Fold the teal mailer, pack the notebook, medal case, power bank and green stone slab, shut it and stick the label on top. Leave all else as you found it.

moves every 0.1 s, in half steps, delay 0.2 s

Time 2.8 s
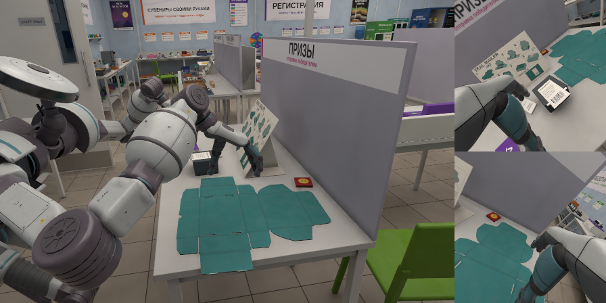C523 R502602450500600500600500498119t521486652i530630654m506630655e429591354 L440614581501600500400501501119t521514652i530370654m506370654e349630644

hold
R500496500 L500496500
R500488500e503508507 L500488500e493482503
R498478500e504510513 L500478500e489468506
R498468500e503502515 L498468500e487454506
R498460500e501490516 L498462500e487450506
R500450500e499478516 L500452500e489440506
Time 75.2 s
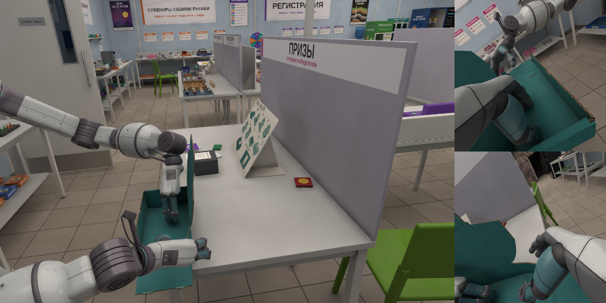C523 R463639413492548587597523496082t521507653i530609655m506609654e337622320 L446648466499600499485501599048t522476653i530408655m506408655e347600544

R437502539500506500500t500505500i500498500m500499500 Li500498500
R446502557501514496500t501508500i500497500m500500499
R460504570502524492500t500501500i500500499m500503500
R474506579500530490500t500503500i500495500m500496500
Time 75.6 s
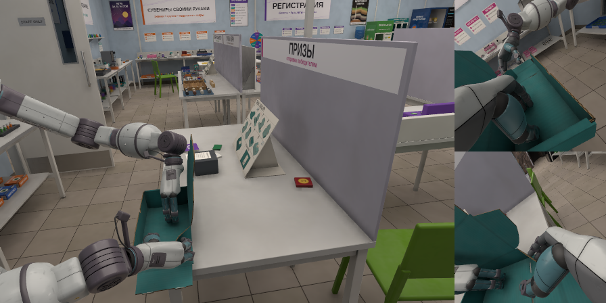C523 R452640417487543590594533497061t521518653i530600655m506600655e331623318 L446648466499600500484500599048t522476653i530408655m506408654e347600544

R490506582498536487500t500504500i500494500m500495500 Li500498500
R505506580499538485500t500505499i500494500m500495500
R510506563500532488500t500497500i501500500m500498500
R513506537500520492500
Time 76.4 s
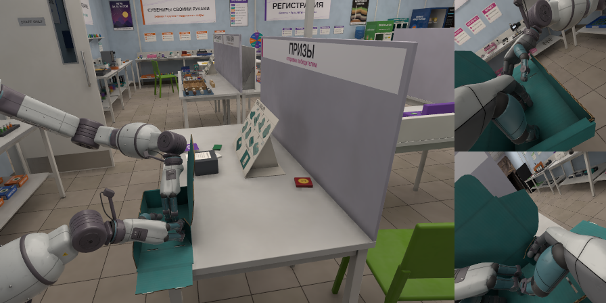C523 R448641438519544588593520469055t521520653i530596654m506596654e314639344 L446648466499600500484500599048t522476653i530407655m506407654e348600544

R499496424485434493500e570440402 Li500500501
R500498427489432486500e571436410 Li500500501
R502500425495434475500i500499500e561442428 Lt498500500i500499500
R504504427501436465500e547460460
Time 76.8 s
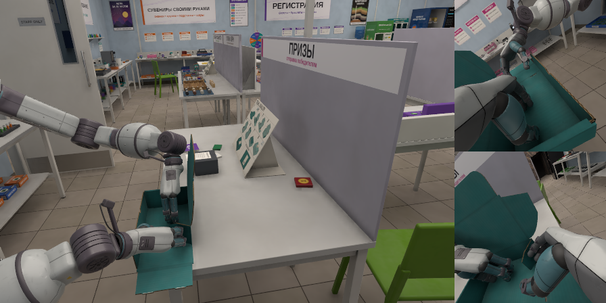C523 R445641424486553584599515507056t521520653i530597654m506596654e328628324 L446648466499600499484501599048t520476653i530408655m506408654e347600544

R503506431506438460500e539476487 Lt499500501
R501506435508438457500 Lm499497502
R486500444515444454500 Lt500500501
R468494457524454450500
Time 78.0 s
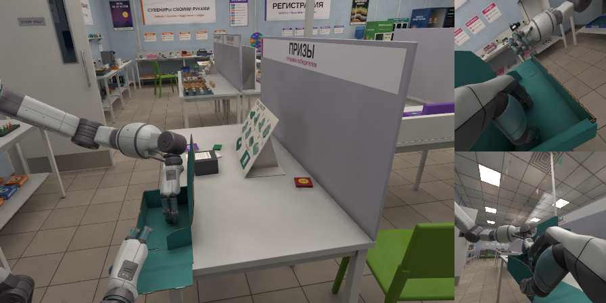C523 R430638408478545587539422550056t522519653i530596654m506596654e328634338 L446648466499600500485500599048t520476653i530407655m505408654e348600544

R549500561
R533500570t499501500
R512500576 Lm500495502
R493502578 Lt502500501
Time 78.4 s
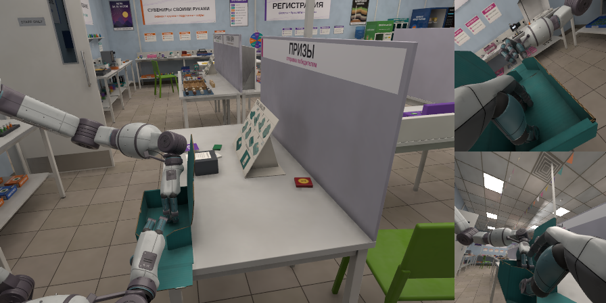C523 R440637416479542588537420547057t522519653i530596654m506596654e336633345 L446648466499600500485500599048t521477653i530408655m506408654e348599544

R472502570e471518523
R454506558t501502500e455522514 Lt502500501
R458506537e456518506
R478502518e475510503 Lt502501500i500499500
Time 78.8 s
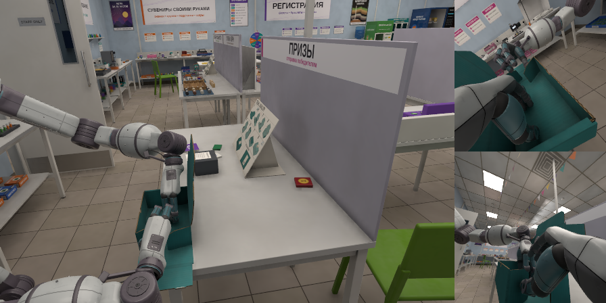C523 R438637433479543588537420548056t520519653i530596654m506596654e334636352 L446648466499600500485500599047t521476653i530409655m506408655e348600544

L498522502m499495501
Lt503501500
Rt502500500 Lt503501500
hold
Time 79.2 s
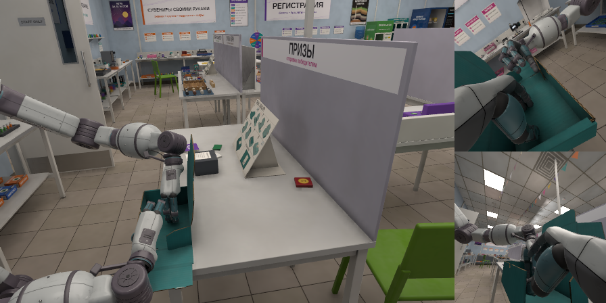C523 R434637436479543588537420548055t520520653i530596654m506596654e331637352 L446648466499600500485500599047t521476653i530408654m506408654e348600544

R508502491t501502500i500498500m500498500 Lt503502500
R535502458t501504500i500495500m500495500 Lt503502501
R559500418501504504500t501501500i500499500m500500501
R556502389501516516500t501508499i500496500m500498500 Lm500497502
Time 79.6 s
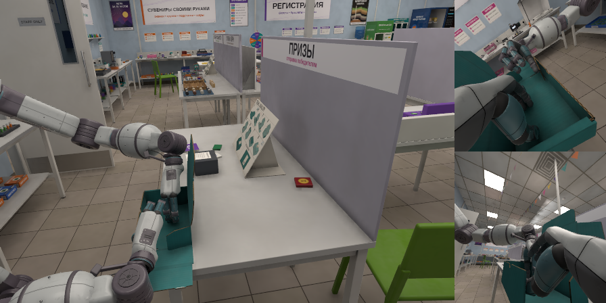C523 R434637435479543588537420548052t521522653i530595654m506595654e333636352 L446648466499600499485500599048t521476653i530408654m506407654e348600544

R529508385500528531500t501515498i500492499m500496499
R485518399506538544500t501517497i500489498m500494498 Lt503503501
R454524422512542553500t500496501i500501500m500499500e355526457
R427538445517544558500t499488502i500506501m500502501e328526472
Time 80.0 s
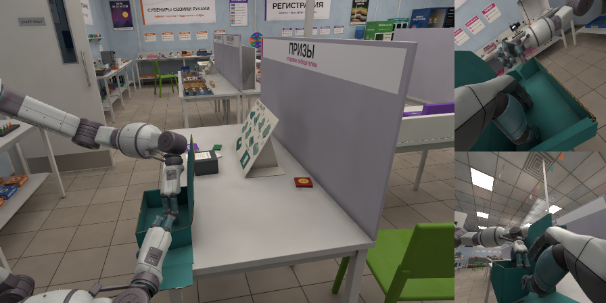C523 R443637414485540591553426541035t522534652i530587654m506590654e328636342 L447648466499600500485500599048t521476653i530408654m506408654e348600544

R415540457521542557500e319520487
R407544465525542558500e315510498
R408544468525542558500
R416548473524540556500 Lt503503500
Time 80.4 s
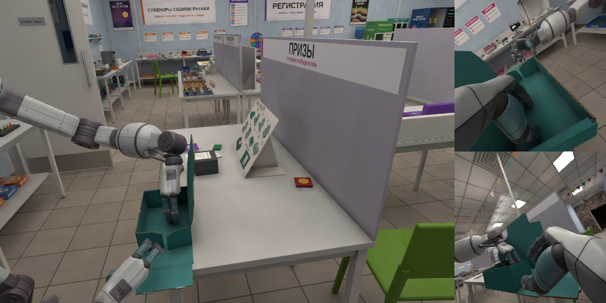C523 R429643403499525597586451513045t521526653i530591654m506591654e293640338 L446648466499600500485500599048t521476654i530408655m506408655e348600544

R428562482521534547500 Lm499496501
R460588498513520529500
R495602515
R541576528
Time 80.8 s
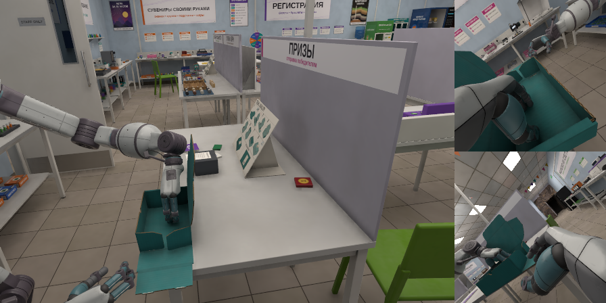C523 R414653398518513598597484484046t521525653i530591654m506591654e268637341 L446648466499600500485500599049t521477653i530408654m506408654e348600544

R567534533500500500500e569520524
R564486527
R540462514494498499500
R524440505477494493500 Lt502502501
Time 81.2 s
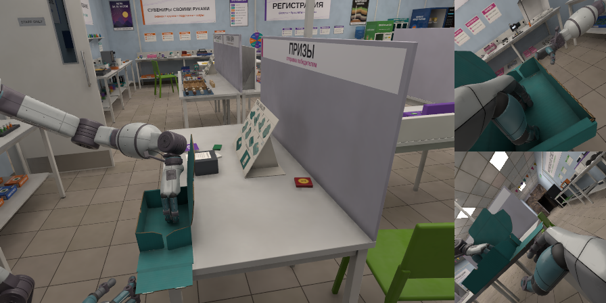C523 R422665403519511598598486483046t521525653i530591654m506591654e278641348 L446648466499600500485500599049t522477653i530408654m505407654e348600544

R518436502462486488500 Lm500497502
R520436502454472477500
R525446507458460465500 Lt502502500
R528454512463452458500
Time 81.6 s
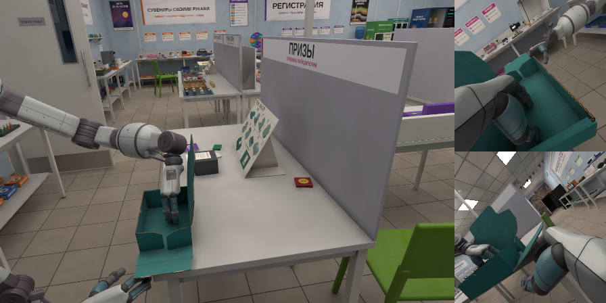C523 R426655404514528595597478492046t521525653i530590654m506591654e286636330 L446648466499600500485500599049t522477653i530408654m506407654e348600544

R529462518468450453500i500502501 Lt502501500
R531468518475448450500
R531472520481448449500i501503501 Li499500500
R533470521488448447500
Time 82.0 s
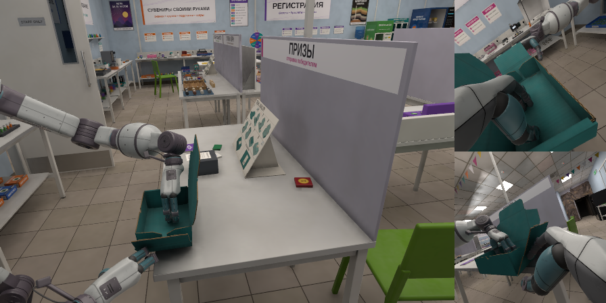C523 R430647406498548588586457526045t521525653i529589654m506591654e301634325 L446648466499600500485500599049t522477653i530408654m506408655e348600544

R533466521490450445500i501504500 Lt502500501
R533462521493452444500
R532460523495452444500
R533458527496454446500 Lt501500500i501500500m500496501
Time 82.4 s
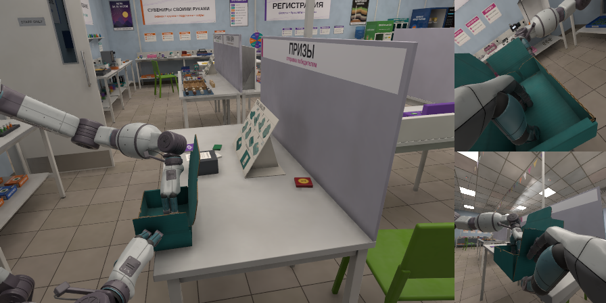C523 R435642409489559580551435556046t521524653i530590655m506591654e323631328 L446648466499600500485500599049t522477653i529408654m506408655e347600544

R530460532495456452500
R524468541495466462500
R517480548495476475500e560476524
R508498554491488486500i499502501
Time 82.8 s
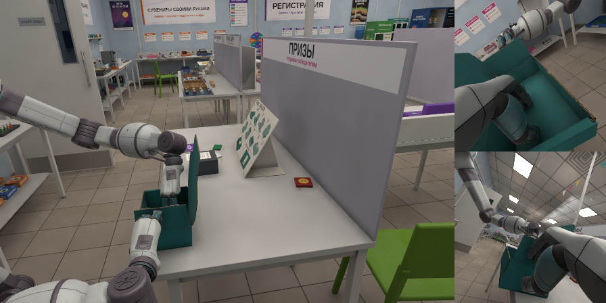C523 R442633414488568573501427568047t521524653i530592655m506591654e347624334 L446648466499600500485500599049t522476653i530408654m506407654e348600544

R502508553481496492500
R497514548460500494500i499504501
R497510538441500490500
R499508528429500488500 Lm500497501
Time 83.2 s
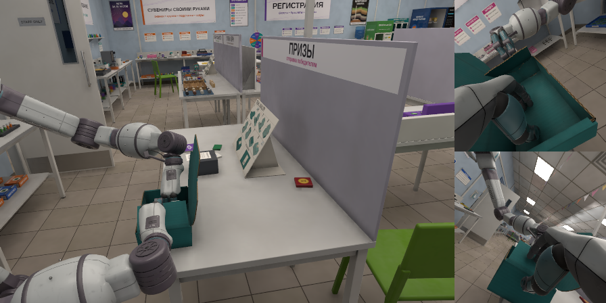C523 R443632422489573567488432573046t521524653i530591655m506591654e352622336 L446648466499600500484500599049t522477653i530408654m506407654e348599544

R498516522433500489500i500499499 Lt501500500
R500530512460500494500i500498499 Lt500500501m500497501
R501544506484500499500 Lt500500501m500498502
R506552501480500498500
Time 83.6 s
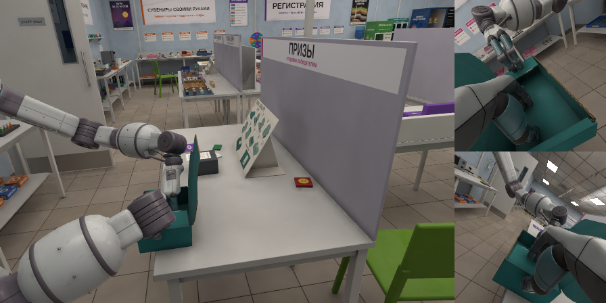C523 R442636427496597525484475595047t521524653i529593655m506590654e362613331 L446648466499600500484500599049t522476653i530408654m506407654e348599544

R511548504460500494500m500501501 Lt500501500
R515542505441500490500
R516536503437500490500
R512518500459500492500i501499500m500499500
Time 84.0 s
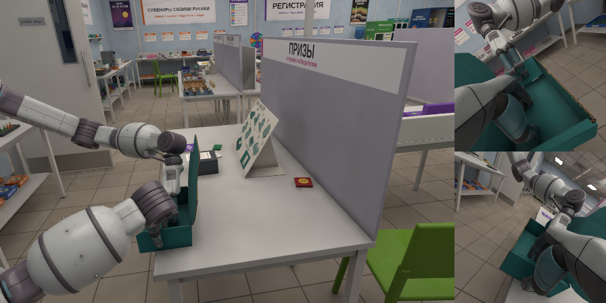C523 R443644427498599511484489598047t521524653i529592654m506592655e364612333 L446648466499600500484500599049t522477654i530408654m506408655e348599544

R506508499482502497500
Ri500498500
Rm500498500 Lt500501500
Lm500498501
